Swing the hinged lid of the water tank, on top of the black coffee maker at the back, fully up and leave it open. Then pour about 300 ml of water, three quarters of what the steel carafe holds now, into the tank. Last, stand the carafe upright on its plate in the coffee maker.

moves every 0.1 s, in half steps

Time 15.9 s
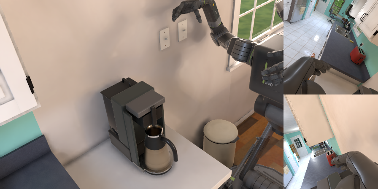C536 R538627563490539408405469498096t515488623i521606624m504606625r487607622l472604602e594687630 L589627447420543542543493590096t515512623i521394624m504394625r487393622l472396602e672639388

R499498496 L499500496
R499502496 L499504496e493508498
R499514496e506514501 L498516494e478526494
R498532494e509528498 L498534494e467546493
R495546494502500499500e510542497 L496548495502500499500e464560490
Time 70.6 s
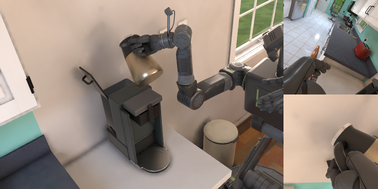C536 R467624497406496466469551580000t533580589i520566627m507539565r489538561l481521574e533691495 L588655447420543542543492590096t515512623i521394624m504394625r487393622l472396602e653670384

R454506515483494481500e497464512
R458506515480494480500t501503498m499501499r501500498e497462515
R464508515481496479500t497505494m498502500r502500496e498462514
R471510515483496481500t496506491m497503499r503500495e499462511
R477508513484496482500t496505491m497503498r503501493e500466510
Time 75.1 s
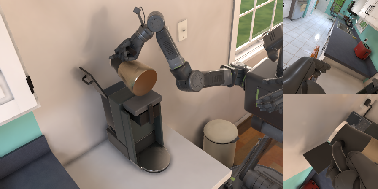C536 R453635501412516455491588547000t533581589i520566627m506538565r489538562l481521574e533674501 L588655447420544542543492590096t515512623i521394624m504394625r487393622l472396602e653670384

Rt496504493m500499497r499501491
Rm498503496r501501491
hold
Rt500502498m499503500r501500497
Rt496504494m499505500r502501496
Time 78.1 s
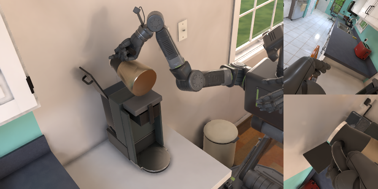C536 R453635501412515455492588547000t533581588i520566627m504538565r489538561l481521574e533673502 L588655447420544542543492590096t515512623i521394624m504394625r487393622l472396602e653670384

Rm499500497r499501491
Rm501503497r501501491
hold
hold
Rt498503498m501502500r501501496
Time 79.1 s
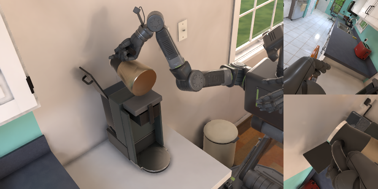C536 R453635501412515455492588547000t534581589i520566627m507543565r491538561l481521574e533673502 L588655447420544542543492590096t515512623i521394624m504394625r487393622l472396602e653670384

hold
hold
Rt498504497m499498499r499500496
Rt496505491m499497499r498501495
Rt496505492m499496499r498501493
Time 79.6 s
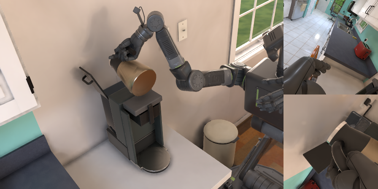C536 R453635501412515455492588547000t534581589i520566627m505540565r489538562l481521574e533673502 L588655447420544542543492590096t515512623i521394624m504394625r487393622l472396602e653670384

Rt496504493m499497498r499501492
Rm500499497r500501491
Rt496503494m501502496
hold
Rt500502499m501503500r501500497
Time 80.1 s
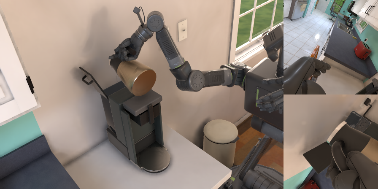C536 R453635501412515455492588547000t533581588i520566627m505538564r489537561l481521574e533673502 L588655447420544542543492590096t515512623i521394624m504394625r487393622l472396602e653670384

Rt496503495m501504500r501501496
Rt496504493m500506500r502502494
Rt496503494r502502492
Rm500504497r501502491
Rt497502495m500500495
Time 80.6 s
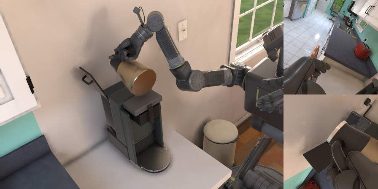C536 R453635502412515455492588547000t534581589i520566627m506544565r491538562l481521574e533673502 L588655447420544542543492590096t515512623i521394624m504394625r487393622l472396602e653670384

Rt497501495m500497494r500501491
Rt500502499m500496499r499500497
Rt496504495m500495499r498500495
Rt496505491m500495499r498501494
Rt496505492m500496497r499501492
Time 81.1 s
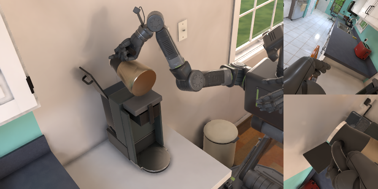C536 R453635501412516455492588547000t534581588i521565627m505537565r489538562l481521574e533673502 L588655447420544542543492590096t515512623i521394624m504394625r487393622l472396602e653670384

Rm500499497r500501491
Rt496504493m499503496
Rt496503494m499505499r502502491
Rt500502499m500504500r501500497
Rt496503496m501505501r501501496
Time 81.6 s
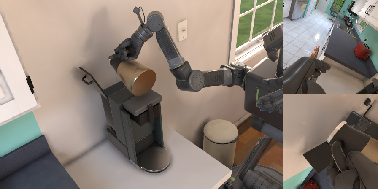C536 R453635501412515455492588547000t534581589i521565627m505540565r490538562l481521574e533673502 L588655447420544542543492590096t515512623i521394624m504394625r487393622l472396602e653670384

Rt496503493m501505499r501501494
R504496502t496502495m501505498r501501492
R494502502494506489500m501503496r500501491
R482510503488514484500t497502495m500500495
R477514503485518484500t497502495m500497494r500501491
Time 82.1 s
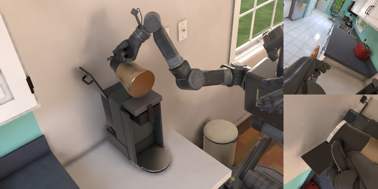C536 R450637502410517459498591542000t534580588i521565627m506543565r490538561l481521574e532672502 L588655447420543542543492590096t515512623i521394624m504394625r487393622l472396602e653670384

R478514504486520485500
R480512503487520487500t498504497m499497499r500500496
R482508503489518486500t496505492m499497500r499501495
R484506502490518487500t496506491m498497500r499502494
R488502504490518490500t496505492r499502492
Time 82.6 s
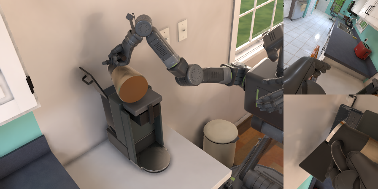C536 R443641503406520473511594533000t534581588i520565627m504538565r489538562l481521574e532669505 L588655447420544542543492590096t515512623i521394624m504394625r487393622l472396602e653670384

R494504505490512490500t496504493m500501498r500501491
R499502508490504490500m501503497r501501491
R503502510491500492500
R503500510491500492500t500502499m501502499r500500497
R503502510490500490500t496503496m501502499r500500495
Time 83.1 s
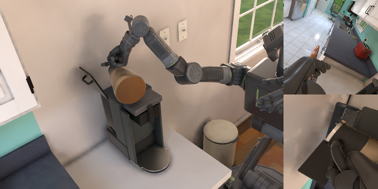C536 R441643504406522475515595526000t534581589i521565627m505540565r490538562l481521574e531668507 L588655447420544542543492590096t515512623i521394624m504394625r487393622l472396602e653670384

R503502510488500491500t496503494m501503499r500500494
R505504509491500492500t496502495m501503498r501500491
R503502508492500493500t497501496m501503497r501501491
R503500508492500493500m500502496
R505498506t497501496m499501495r500501490
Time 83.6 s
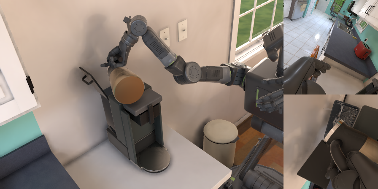C536 R440645506406522474517596520000t534580588i521565627m506541565r490539562l481521574e531668508 L588655447420544542543492590096t515512623i521394624m504394625r487393622l472396602e653670384

R506498505495500494500
hold
Rt498504497m500499500r500499496
R507494499t496506491r500499495
Rt496507489m500498500r500499494
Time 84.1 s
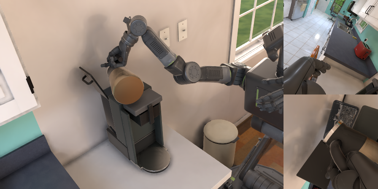C536 R440645507406522473517597520000t534581588i521565627m506540565r490538562l481521574e530668509 L588655447420544542543492590096t515512623i521394624m504394625r487393622l472396602e653670384

Rt496506490m500499499r500500491
Rm500500498r500501491
Rt496505492m499501497
hold
hold
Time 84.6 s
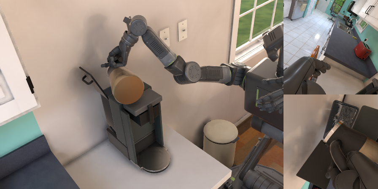C536 R440645506406522473517597520000t533581587i520566627m505540564r490538561l481521574e530668509 L588655447420544542543492590096t515512623i521394624m504394625r487393622l472396602e653670384

Rt498502499m501501499r500500496
Rt496503494m501502499r500500495
Rt497502495m502502499r500500493
Rt497501496m501503498r501500491
Rt497501496m501502497r501501491
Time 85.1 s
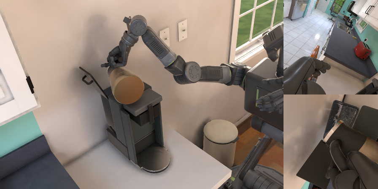C536 R440645506406522473517597520000t534581588i520565627m506541565r490538562l481521574e531668509 L588655447420544542543492590096t515512623i521394624m504394625r487393622l472396602e653670384

Rm499502496r501501491
hold
hold
hold
hold
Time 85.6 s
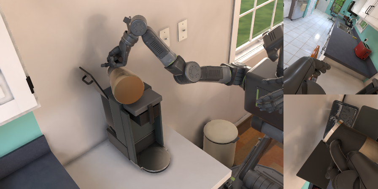C536 R440645507406522473517597520000t534580588i520564627m506541564r490538561l481521574e530668509 L588655447420544542543492590096t515512623i521394624m504394625r487393622l472396602e653670384

Rt498504497m500499499r499499496
Rt496506492m499498499r499499495
Rt496506490r499499493
Rt496505491m499498498r499500491
Rm500499497r500501491
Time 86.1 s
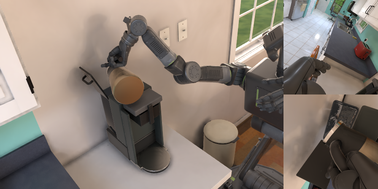C536 R440645507406522473517597520000t533581587i520566627m505539565r489538561l481521574e530668509 L588655447420544542543492590096t515512623i521394624m504394625r487393622l472396602e653670384

Rm501501497r501501490
hold
hold
Rt498502499m500502500r500500497
Rt496503495m500503500r500500495
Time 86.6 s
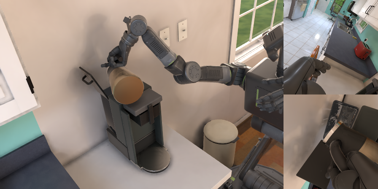C536 R440645507406522473518597520000t534581588i520566627m506540565r490538562l481521574e530668509 L588655447420544542543492590096t515512623i521394624m504394625r487393622l472396602e653670384

Rt496502494m500504500r500501494
Rt497502495m500503498r500501491
Rt497501496m500502497
Rt497502495m499500496r500501491
hold
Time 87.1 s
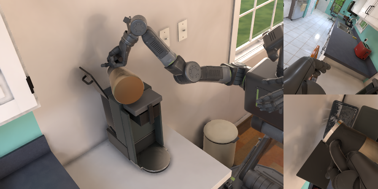C536 R440645507406522473517597519000t534580587i520565627m505542565r490538561l481521574e531668509 L588655447420544542543492590096t515512623i521394624m504394625r487393622l472396602e653670384

hold
Rt498504498m501498499r500499496
R507494499498498494500t496505493m502497499r500499495
R511496494495494491500t496506490m502496498r501499493
R515498491493492488500t496505492r501500491
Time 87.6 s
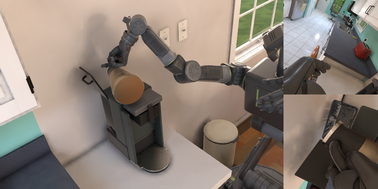C536 R441645506407524471519596519000t534581587i520566627m507538565r490538562l481521574e531667509 L588655447420544542543492590096t515512623i521394624m504394625r487393622l472396602e653670384

R514498495493494491500t496504493m500500497r501501491
R508496501494498492500t496503493m499503497r500501490
hold
Rt500502500m499502500r500500497
Rt497503497m499503500r500500496
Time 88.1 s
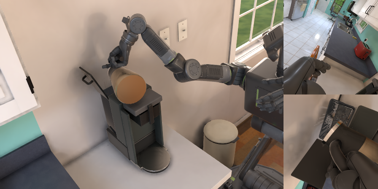C536 R441646505409526469521596517000t534581588i520565627m506539564r490538562l481521574e531666510 L588655447420544542543492590096t515512623i521394624m504394625r487393622l472396602e653670384

Rt496503493m499504500r500501494
Rt496502495m499505499r499501491
Rm499504498
R511484491507500499500t497501496m500502497
R515474481515500503500m501499495r500501491
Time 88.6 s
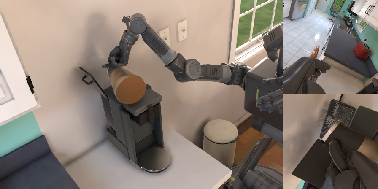C536 R442645505408525469521596518000t534581587i520565627m504543565r489539562l481521574e531666510 L588655447420544542543492590096t515512623i521394624m504394625r487393622l472396602e653670384

R520466470522498506500
R520466467526498508500t500503500m501497499r501499497
R520466467527500509500t496505496m501496499r501499495
R518468471526500508500t496506490m501496499r501499493
R516472475522500506500t496505492r501500491
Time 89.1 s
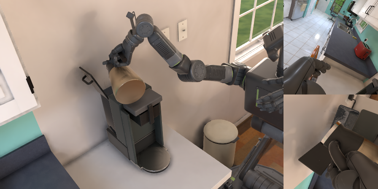C536 R445637496406523474511590541000t534582587i521566627m506538565r490538562l481521574e535664505 L588655447420543542543492590096t515512623i521394624m504394625r487393622l472396602e653670384

R515478483519500505500t496503494m500500498r501501491
R511486491t496502495m499502498r500501490
R509492498504500499500t497501496m498505498
hold
Rt498503499m500502500r500501496
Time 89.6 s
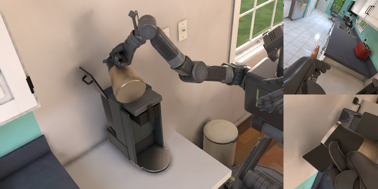C536 R446635495405521476508588548000t534581587i520565627m504541564r490537561l481521574e536664504 L588655447420543542543492590096t515512623i521394624m504394625r487393622l472396602e653670384

Rt496504494r499502495
Rt496504493m502501499r499502494
R506496501500500497500t496503494m502501498r500502492
R505498504t497502495m502500497r500501491
Rt497501496m501500496r501501491
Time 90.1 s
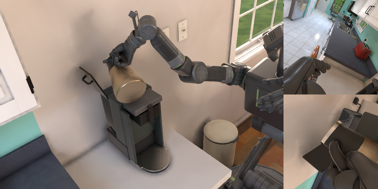C536 R446636495405521476507587548000t534581587i520565627m507541565r490538562l481521574e536664503 L588655447420543542543492590096t515512623i521394624m504394625r487393622l472396602e653670384

hold
hold
Rt498503498m498500500r500500496
Rt496505493m496500500r499500494
Rt496505491m496501500r499500493
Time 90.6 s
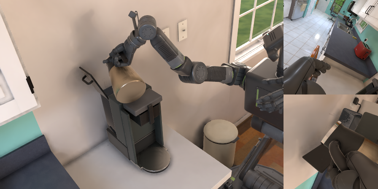C536 R446636495405521476507587548000t534581588i520565627m505540565r490538562l481521574e536665503 L588655447420543542543492590096t515512623i521394624m504394625r487393622l472396602e653670384

Rt496504493m497501499r499501491
Rm499501498
Rt496502494m502501496r501501491
hold
hold
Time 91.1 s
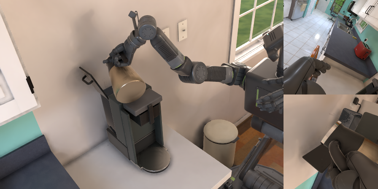C536 R446636495405521476507587548000t533581587i520565627m504540564r490538561l481521574e536665503 L588655447420543542543492590096t515512623i521394624m504394625r487393622l472396602e653670384

Rt498503499m502500500r500500496
Rt496504495m503500500r500501495
Rt496504492m504500499r500502493
Rt496503494r500501491
Rt496502495m501500497
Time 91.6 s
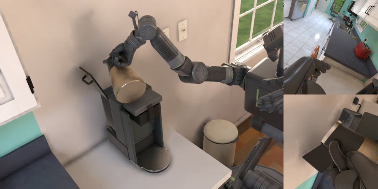C536 R446636495405521476507587548000t534581587i520565627m508540565r490538562l481521574e536665503 L588655447420543542543492590096t515512623i521394624m504394625r487393622l472396602e653670384

Rt497501495m497501496r500501491
hold
hold
Rt498503499m499500500r500500496
Rt496505494m499501500r500501495
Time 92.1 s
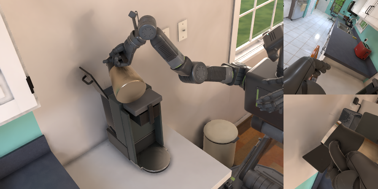C536 R446636495405521476507587548000t534581588i520564627m505540565r490538562l481521574e536665503 L588655447420543542543492590096t515512623i521394624m504394625r487393622l472396602e653670384

Rt496506490r500501493
Rt496505492r501501491
R507494502500500497500t496503493m501502497
R510492500504500499500t496502494m502501496r501501491
R516490498508498501500
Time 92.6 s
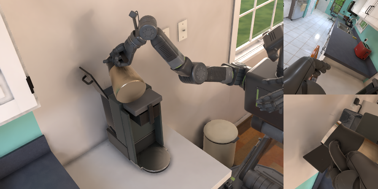C536 R447635495405520476506587550000t533581587i520565627m506541564r490538562l481521574e536665503 L588655447420543542543492590096t515512623i521394624m504394625r487393622l472396602e653670384

R523486497515498503500t498502500m500499499r499500496
R530480497522498506500t497503495m499499499r499501494
R534476494529498508500t496503493m498499499r499501493
R539474492533496510500t496502495m498500498r499501491
R539474492534496512500m499501498
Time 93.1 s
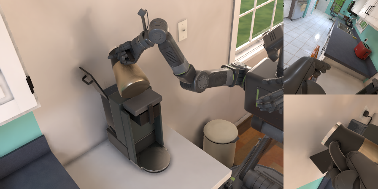C536 R454631493404517478497574567000t534581587i520565627m504540565r489537562l481521574e536671498 L588655447420543542543492590096t515512623i521394624m504394625r487393622l472396602e653670384

R541474491534496512500t497501496m500502497r500501491
R541478488534498512500
R545484486534500512500
R548490483534502512500t498503499m502500499r501501496e494550492
R550494479534502512500t496504494m503500499r501502495e494554492
